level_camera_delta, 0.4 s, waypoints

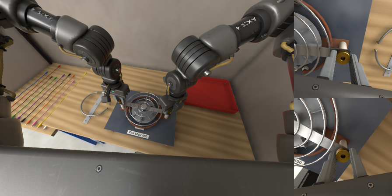R 105 427 224, 0 100 0, 87 0 50, 27. L -138 427 282, 0 100 0, -94 0 35, 27. Base. Head 3 55. Camera 583, 0 82 57, 100 0 0

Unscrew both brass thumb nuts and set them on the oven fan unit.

R500499500500383500494 L499500500500383500494
